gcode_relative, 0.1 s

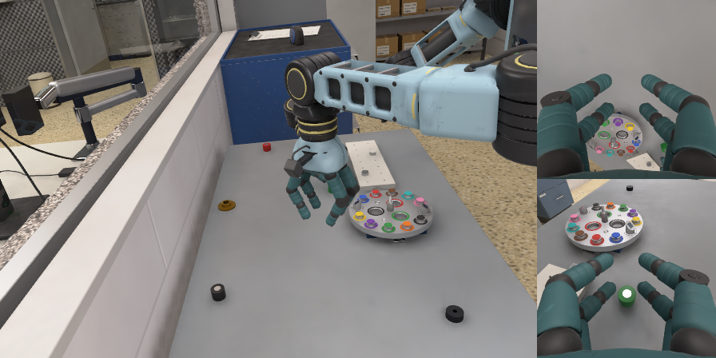R 461 -156 58, -32 86 -39, 94 35 0, 25, tips 19 -21 131, 19 20 131, -19 21 131, -19 -20 131. L 506 153 145, 0 1 -100, 84 -54 0, 30, tips 18 23 131, 19 -23 131, -19 -22 131, -19 23 131. Base. Camera 540 767 531, 7 -88 -46, -99 -2 -11

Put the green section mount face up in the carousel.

T1 G91 G1 X0.1 Y-0.2 Z-5.9 A0.0 B0.0 C0.0 S32.1
T2 G91 G1 X0.0 Y0.0 Z0.0 A0.0 B0.0 C0.0 S29.6
